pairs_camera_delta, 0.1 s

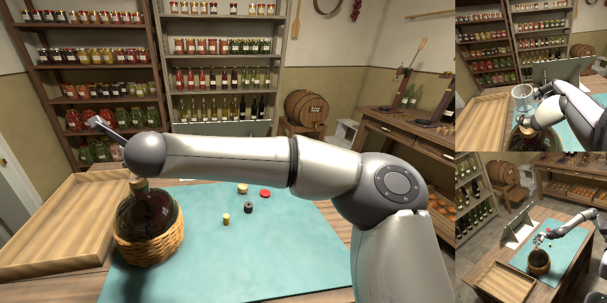R -223 20 451, -76 39 52, 34 -45 83, 19, tips 12 17 104, 12 59 105, 5 37 53, -8 36 47. Base. Camera 537, 0 -88 -48

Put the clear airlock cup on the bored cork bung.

position x=+0 y=+2 z=+2 rotation rx=+0.1 ry=-0.1 rz=+0.0 grip=-15 thumb thumb_x=+1 thumb_y=+15 thumb_z=-3 index index_x=+2 index_y=-14 index_z=-4 middle middle_x=+0 middle_y=+0 middle_z=+0 ring ring_x=+0 ring_y=+0 ring_z=+0 | base forward=+0 left=+0 turn_left=+0.0
